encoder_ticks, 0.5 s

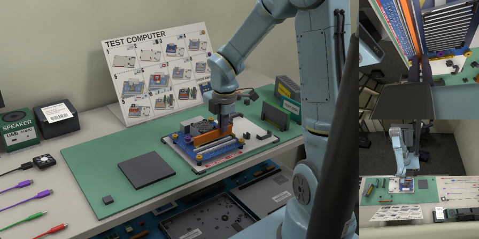R joints 21 14 22 129 -20 44 -93, 416 -12 87, -1 0 -100, 100 -3 -1, 5. Torso joints 465. Base. Camera -257 564 625, 73 -46 -50, -55 -84 -2
2283,2207,2293,3520,1822,2554,992,5,465,0,0,2048

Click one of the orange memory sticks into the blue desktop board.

2280,2216,2290,3522,1819,2542,1000,0,465,0,0,2048
